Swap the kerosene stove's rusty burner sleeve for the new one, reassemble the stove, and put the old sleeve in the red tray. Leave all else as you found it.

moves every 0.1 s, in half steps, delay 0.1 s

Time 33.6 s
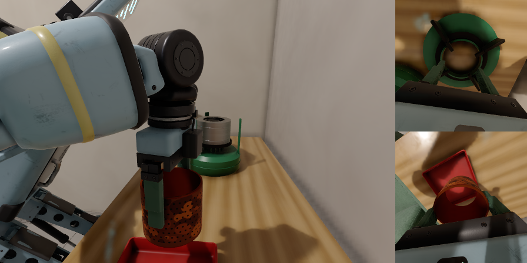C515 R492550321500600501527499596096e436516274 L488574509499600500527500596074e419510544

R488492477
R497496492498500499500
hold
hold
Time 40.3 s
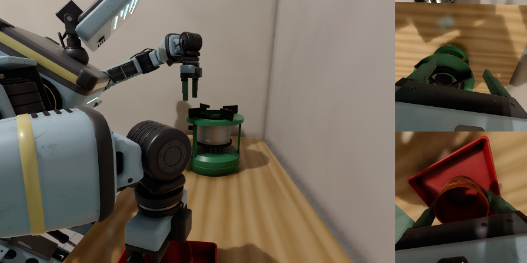C515 R490580316500600500527500596110e427520271 L490525469500600500527500596110e435486521

R500476500 L421496555
R500458500 L424496552
R498438505 L440496541
R493424515 L458498530
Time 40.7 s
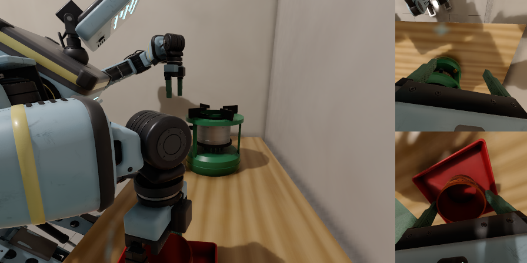C515 R490574316500600500527500596110e427519271 L473524481500600500527500596110e421487536

R490420533 L478500514
R483422547
R481428553
R479434552
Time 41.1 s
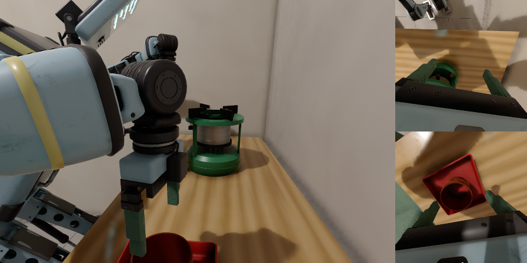C515 R487557323500600500527500596110e431517272 L467523485500600500527500596110e415488540

R483448543
R488462532
R493480516
hold
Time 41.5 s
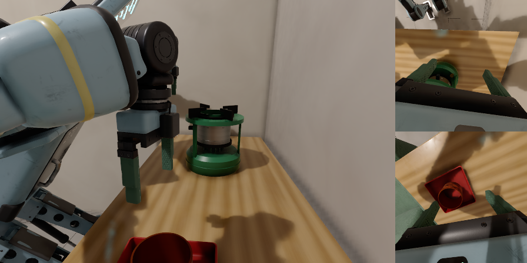C515 R483545332500600500527500596110e438514275 L467524485500600500527500596110e416488540

hold
hold
hold
hold
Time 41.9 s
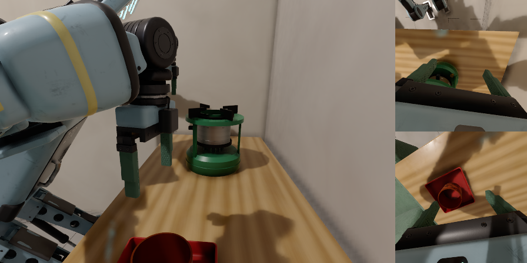C515 R483545333500600500527500596110e438514275 L467524485500600500527500596110e416488540

hold
hold
hold
hold
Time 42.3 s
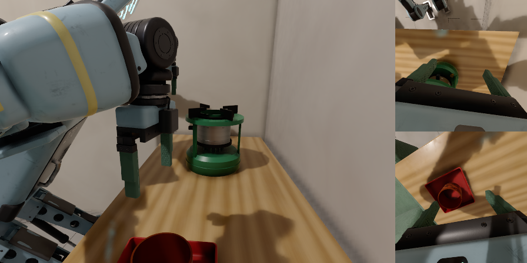C515 R483545333500600500527500596110e438514275 L467524485500600500527500596110e416488540

done
